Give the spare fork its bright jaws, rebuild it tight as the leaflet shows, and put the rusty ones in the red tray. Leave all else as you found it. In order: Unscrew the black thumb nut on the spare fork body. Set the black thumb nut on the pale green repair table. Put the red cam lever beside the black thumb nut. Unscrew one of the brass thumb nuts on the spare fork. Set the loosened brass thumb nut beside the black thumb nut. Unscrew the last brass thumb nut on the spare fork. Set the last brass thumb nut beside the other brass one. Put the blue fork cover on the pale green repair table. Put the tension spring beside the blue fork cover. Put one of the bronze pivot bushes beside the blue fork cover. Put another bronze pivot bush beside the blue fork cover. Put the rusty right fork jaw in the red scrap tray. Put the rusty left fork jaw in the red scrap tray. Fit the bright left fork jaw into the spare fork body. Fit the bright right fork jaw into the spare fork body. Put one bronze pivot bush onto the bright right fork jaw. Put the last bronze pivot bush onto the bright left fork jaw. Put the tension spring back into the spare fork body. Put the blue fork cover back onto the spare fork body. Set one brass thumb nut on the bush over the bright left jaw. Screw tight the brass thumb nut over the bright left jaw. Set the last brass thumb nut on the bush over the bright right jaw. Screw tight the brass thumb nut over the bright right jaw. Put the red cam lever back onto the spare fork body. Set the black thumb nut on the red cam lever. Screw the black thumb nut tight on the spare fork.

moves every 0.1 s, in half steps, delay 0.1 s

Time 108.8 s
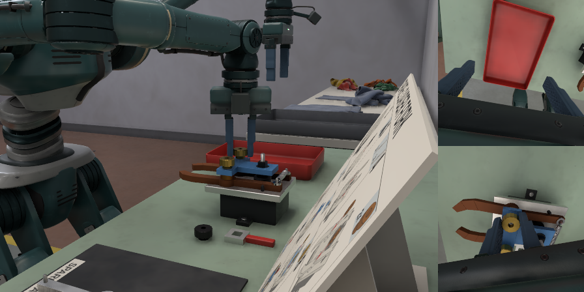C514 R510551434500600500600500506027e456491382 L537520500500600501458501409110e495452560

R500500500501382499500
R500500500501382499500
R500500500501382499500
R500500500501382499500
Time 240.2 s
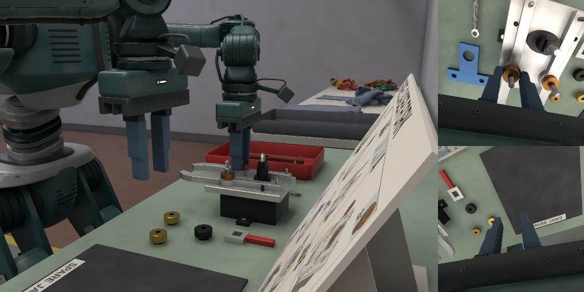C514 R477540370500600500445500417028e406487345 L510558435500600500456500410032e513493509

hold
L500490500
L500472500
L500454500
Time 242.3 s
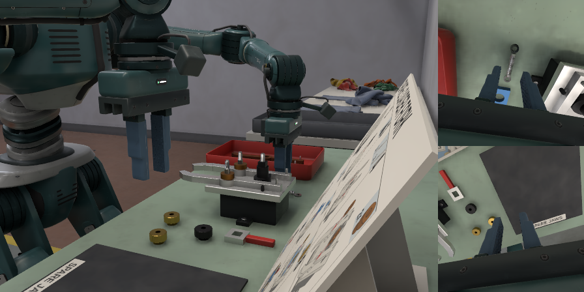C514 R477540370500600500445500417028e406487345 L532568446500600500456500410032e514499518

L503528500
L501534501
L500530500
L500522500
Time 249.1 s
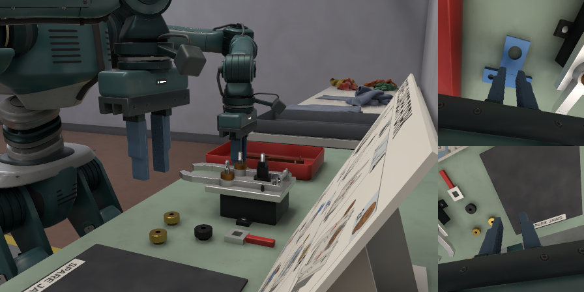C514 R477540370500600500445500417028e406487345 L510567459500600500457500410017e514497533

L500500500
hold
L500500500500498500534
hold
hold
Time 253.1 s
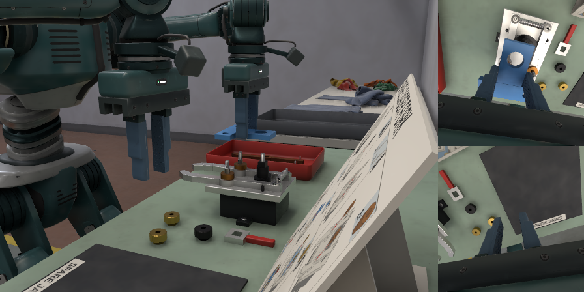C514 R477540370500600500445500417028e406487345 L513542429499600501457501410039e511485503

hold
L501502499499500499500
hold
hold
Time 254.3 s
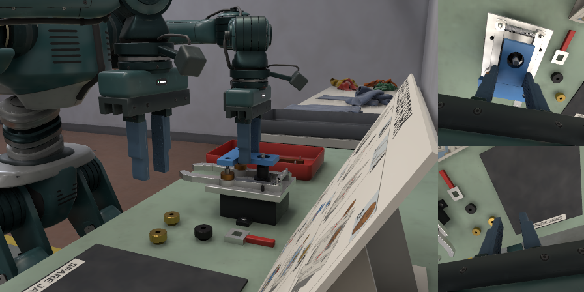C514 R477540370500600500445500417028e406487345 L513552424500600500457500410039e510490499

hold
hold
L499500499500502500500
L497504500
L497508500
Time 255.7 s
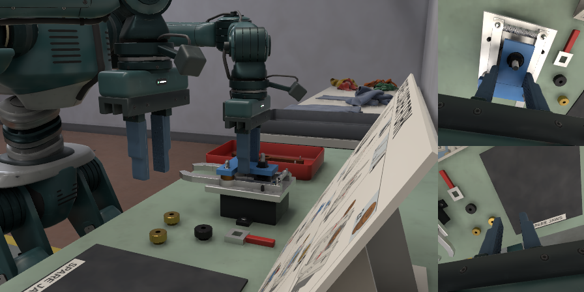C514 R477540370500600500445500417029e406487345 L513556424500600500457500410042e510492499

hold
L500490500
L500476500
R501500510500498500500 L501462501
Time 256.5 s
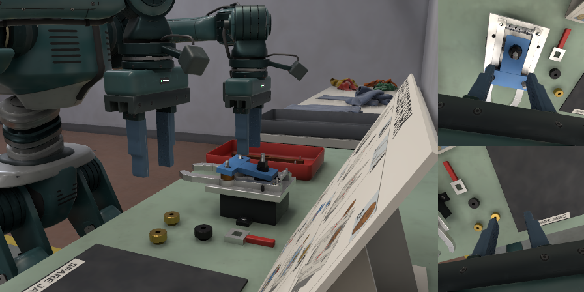C514 R477540376500600500450500414042e409487346 L513545425500600500457500410051e510487500

R504510613500478500500 L531458596500492500500
R504530611500476500500e568502527 L537476618500492500500
R503562598500476500500 L540488623500494500500
R503584571501478501500 L541498625501494501500e498494622
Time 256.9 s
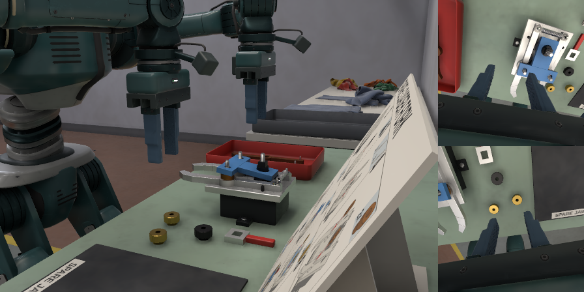C514 R478543399500600500466500406042e421487350 L519536444501600500461500408051e514483520

R501592543503478500500 L540502626501492501500
R501582521501478499500 L537506621501492501500
R500564508501482499500 L534512608500492500500
R500540500500490500500 L527518586501494499500
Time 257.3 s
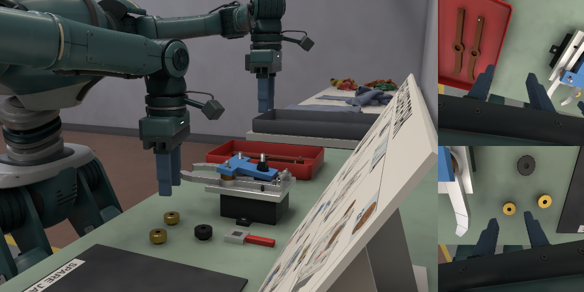C514 R478561410500600500482500402042e429495355 L527536472500600499466499406051e512483545

R500518500500496500500 L519524559503494500500
R500504500 L511520533
L507510513
hold
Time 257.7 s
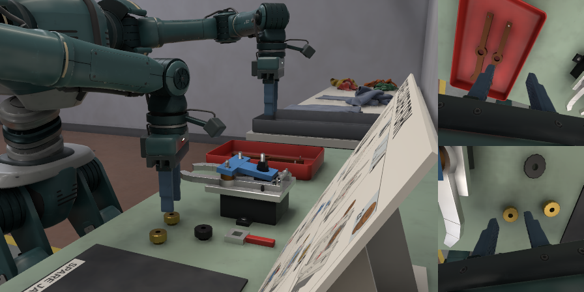C514 R478567411500600500487500401042e430498355 L531540486500600500470500404051e508486557

hold
hold
R500508500
R500518503
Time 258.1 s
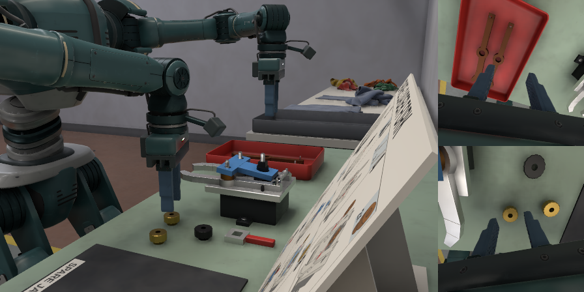C514 R478567411500600500487500401042e430498355 L532540486500600500470500404051e508486557

R500528503
R500532500
R500528500
R500518500
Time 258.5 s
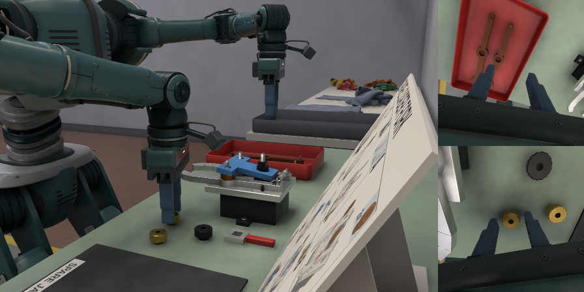C514 R478573411500600500487500401042e430501356 L532540486500600500470500404051e508486557

R500510500
hold
hold
hold
R500500500500500500478
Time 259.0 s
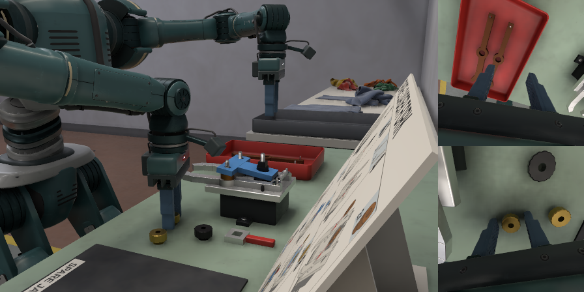C514 R478575411500600500487500401042e430502356 L532540486500600500470500404051e508486557

hold
hold
hold
hold
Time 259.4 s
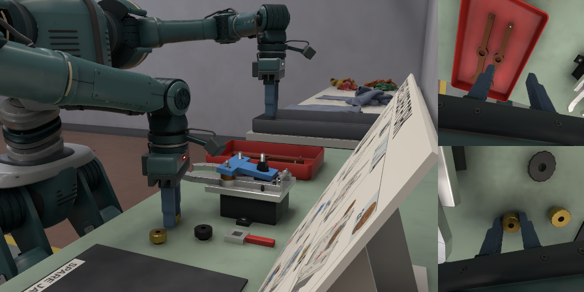C514 R478575411500600500487500401027e430502356 L532540486500600500470500404051e508486557

hold
R500494500
R500484500500500500490
R500472500
R500464500
R501450499500496500500
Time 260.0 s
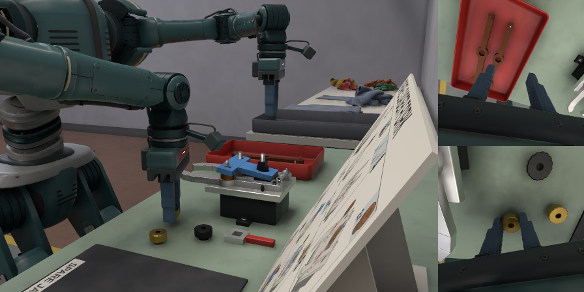C514 R478572411500600500487500401027e430501356 L532540486500600500470500404051e508486557

R503434500500490500500
R510416507500484500500
R521402516500480500500
R540404529500478500500e541450527
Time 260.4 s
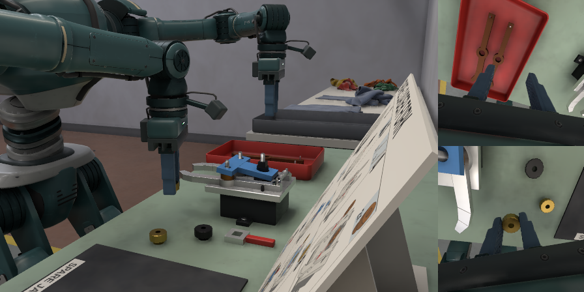C514 R479557411500600500494500400026e430494355 L532540486500600500470500404051e508486557

R562420544500478500500e560454545
R578448556500478500500
R589478562500478500500
R589498562499476499500
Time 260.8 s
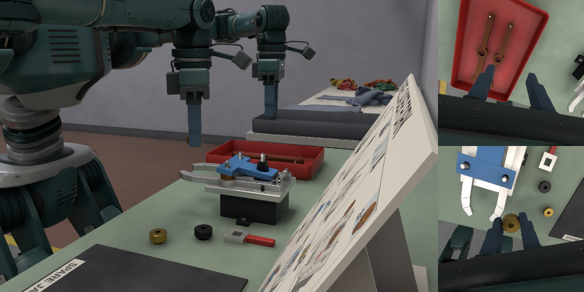C514 R491541420500600500510500401026e442485364 L532541486500600501470500404051e508486557

R578516556499476499500
R559528541500480497500
R536536524501484499500
R517532509501488499500
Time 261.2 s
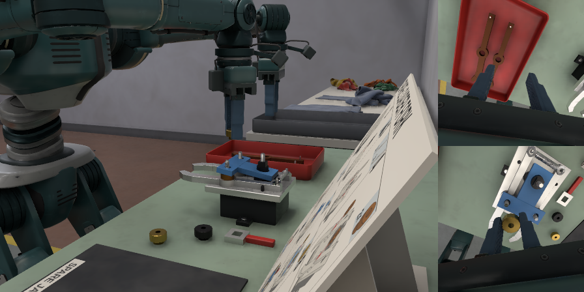C514 R508542432499600500527500404026e455487380 L532540486500600500470500404051e508486557

R506516503
hold
R500500500
hold
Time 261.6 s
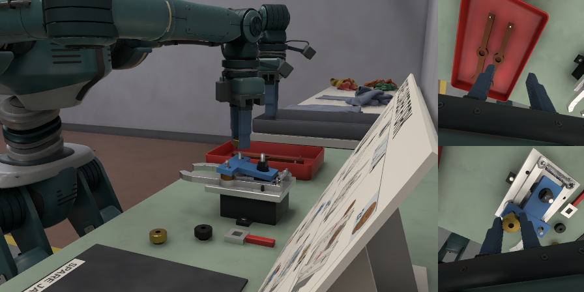C514 R510547434500600500532500405026e456489382 L532540486500600500470500404051e508486557

R500502497
R499504499
R500508500
R500512500
R500514500
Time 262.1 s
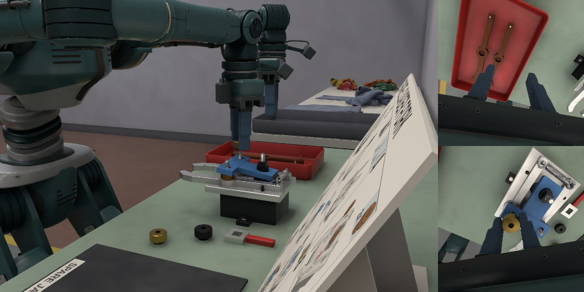C514 R510548434500600500532500405026e456490382 L532540486500600500470500404051e508486557

R500512500
R500510500
R500510500
hold
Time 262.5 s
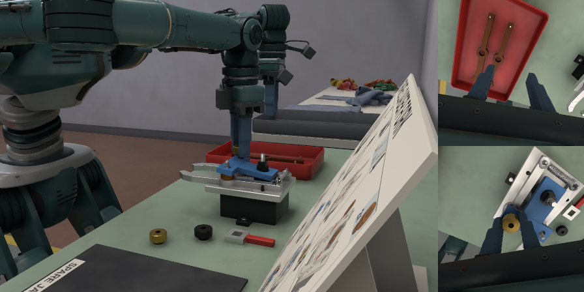C514 R510550434500600500532500405026e456491382 L532540486500600500470500404051e508486557

R500504500
hold
hold
R500504500500550500500
R500504500500600500500 L500500500
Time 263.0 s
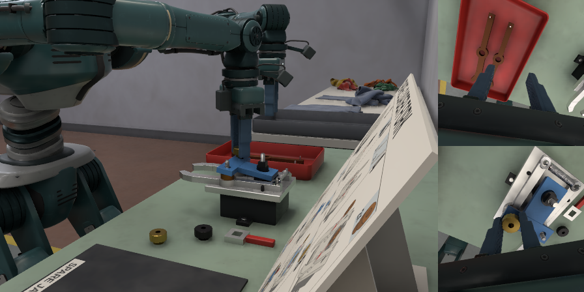C514 R510551434500600500528500404026e456491382 L532540486500600500470500404051e508486557

R500504500499618501500
R500504500499618501500
R500504500499618501500
R500504500500620500500
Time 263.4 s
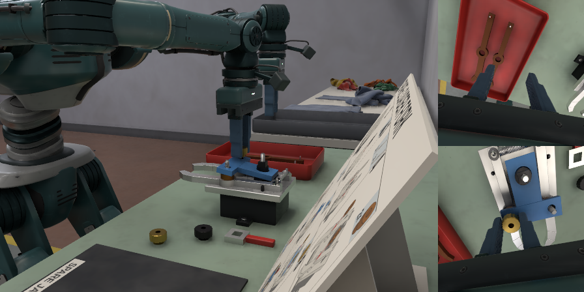C514 R510551434500600500445500417026e456491382 L532540486500600500470500404051e508486557

R500504500500620500500
R500504500499620501500
R500504500499620501500
R500504500499620501500
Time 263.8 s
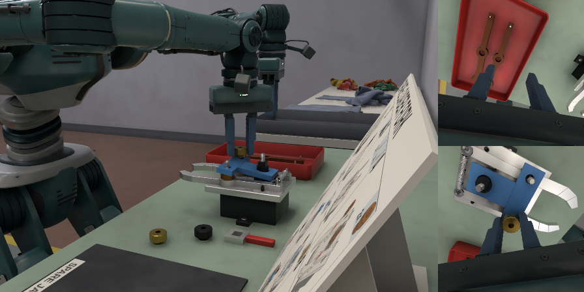C514 R510551434500600500400500491026e456491382 L531540486500600500470500404051e508486557

R501504501499620501500e501494501
R501504501499620501500
R501504501500620500500
R503504500500620500500
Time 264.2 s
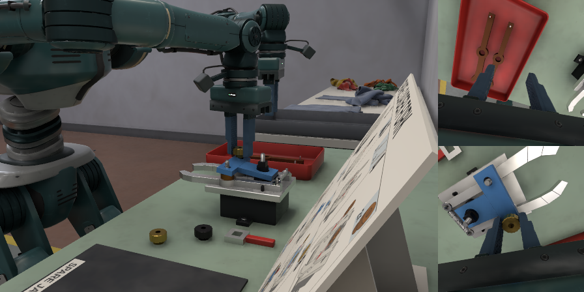C514 R510551434500600500430500572026e456490382 L531540486500600500470500404051e508486557

R501504499500618500500
R501504499500618500500
R501502499500620500500
R501502499500620500500
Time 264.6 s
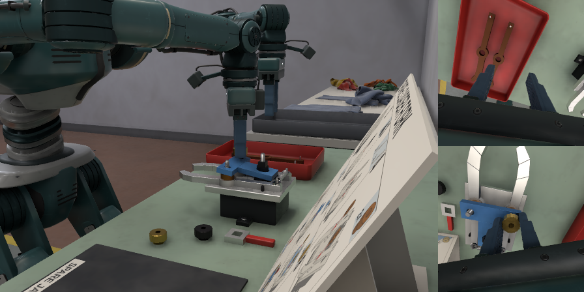C514 R510551434500600500511500599026e456490382 L532540486500600500470500404051e508486557

R501502499499620501500
R501502499499620501500
R501502499500620500500
R500502497500620500500
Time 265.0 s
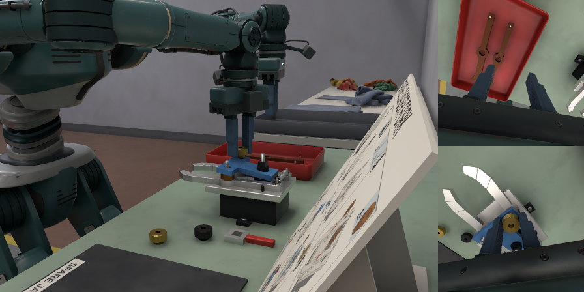C514 R510551434500600500585500553026e456490382 L532540486500600500470500404051e508486557

R500502497499620501500
R500502497499612501500
R500502497500570500500
hold
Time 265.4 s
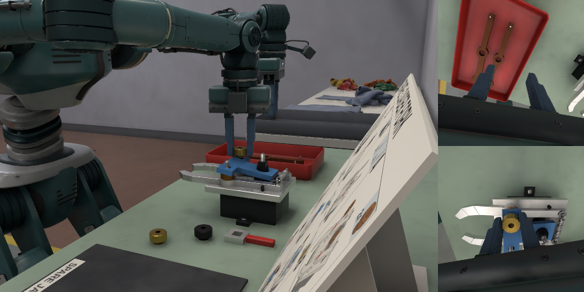C514 R510551434501600500596499474026e456490382 L532540486500600500470500404051e508486557

R500502497499504501500
hold
hold
R500502497500450500511
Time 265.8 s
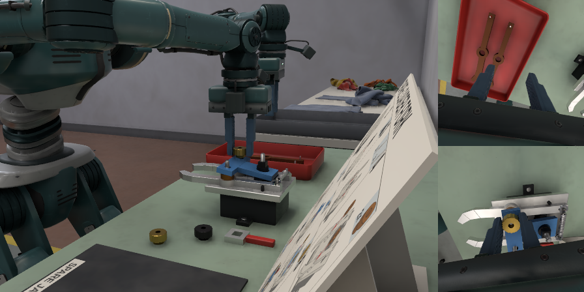C514 R510551434500600500595500469026e456490382 L532540486500600500470500404051e508486557

R500502497500400500500
R499502499500382500500
R499500501500382500500
R500500500500382500500
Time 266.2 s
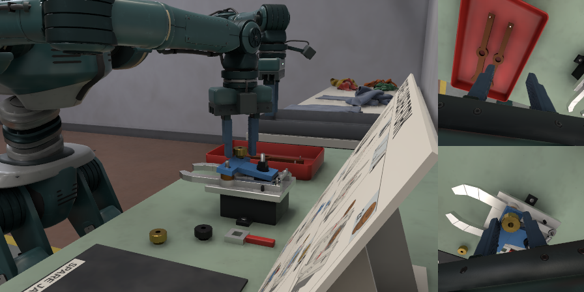C514 R510551433500600500593500537037e456491381 L532540486500600500470500404051e508486557

R500500500500380500500
R500500500500380500500
R500498500500382500500
R500498500500382500500
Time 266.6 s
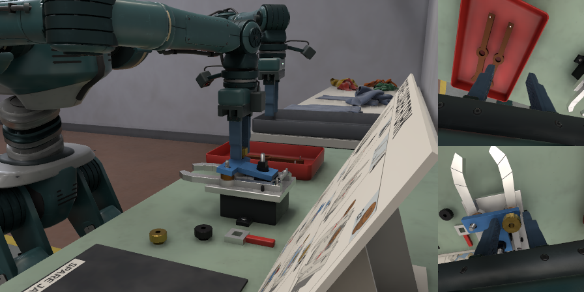C514 R510551433500600500529500596037e456491382 L532540486500600500470500404051e508486557

R500500500500382500500e501494499
R500500500500382500500
R500500500501382499500
R500500500501382499500
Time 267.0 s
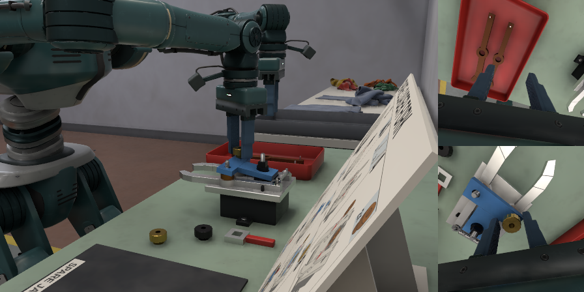C514 R510551434500600500444500583037e456490382 L532540486500600500470500404051e508486557

R500500500500382500500
R500500500500382500500
R500500500500382500500
R500500500500382500500
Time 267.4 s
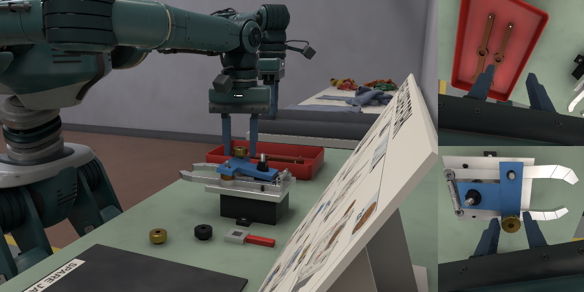C514 R510551434500600500400500508037e456491382 L532540486500600500470500404051e508486557

R500500500500382500500
R500500500500382500500
R500500500500382500500
R500500500500382500500
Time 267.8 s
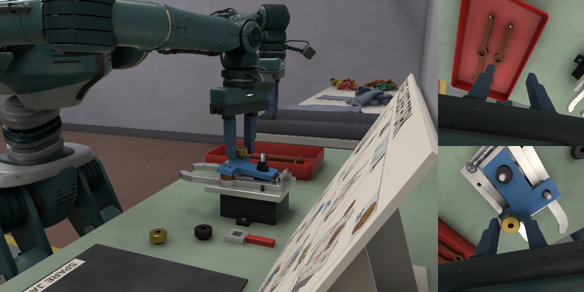C514 R510551434500600500431500428037e456491381 L532540486500600500470500404051e508486557

R500500500500382500500
R500500500500382500500
R500500500500390500500
R500500500500432500500
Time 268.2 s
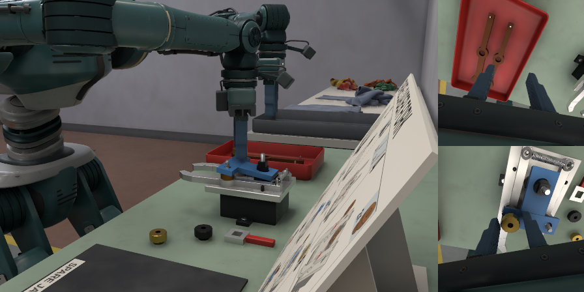C514 R510551434501600500512500401037e456491381 L532540486500600500470500404051e508486557

R500500500500476500500
hold
hold
R500498500500500500482
hold
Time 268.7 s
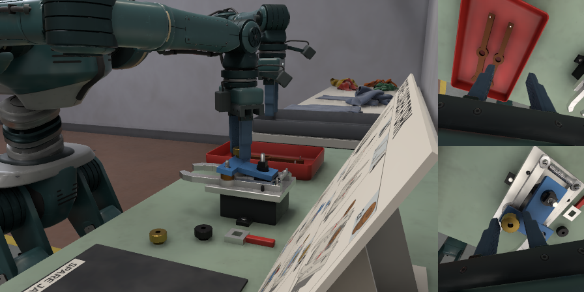C514 R510551434500600500532500405037e456492381 L532540486500600500470500404051e508486557

hold
hold
R501500499500508500500
R501500499500550500500
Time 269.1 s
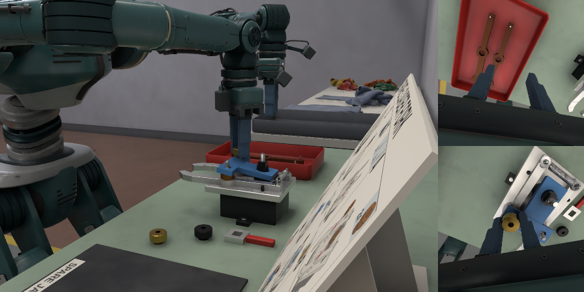C514 R510551434500600500532500405027e456491381 L532540486500600500470500404051e508486557

R501500499499594501490
R501500499499614501500
R501500499500620500500e501492499
R500500497500620500500
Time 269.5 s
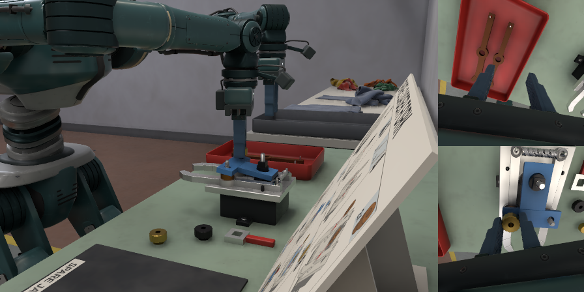C514 R510551434500600500475500403027e456492382 L532540486500600500470500404051e508486557

R500500497500618500500
R500500497499618501500
R500500497499620501500
R500500497499620501500
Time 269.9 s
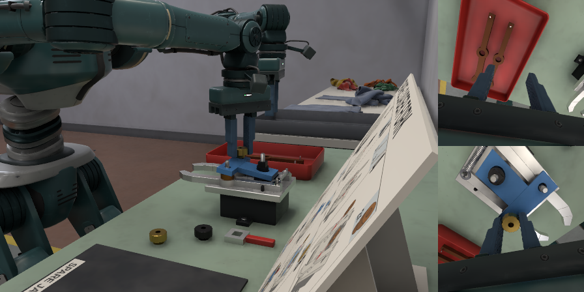C514 R510551434500600500409500459027e456491382 L532540486500600500470500404051e508486557

R500500497499618501500
R500500497499618501500
R500500497499618501500
R500500497499620501500
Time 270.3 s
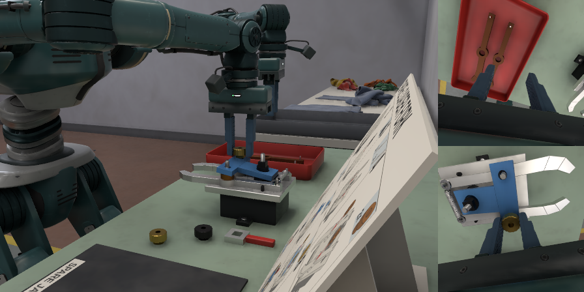C514 R510551434500600501411500545027e456491381 L532540486500600500470500404051e508486557

R500500497499620501500
R499500499499618501500
R499500499499618501500
R499502499500618503500
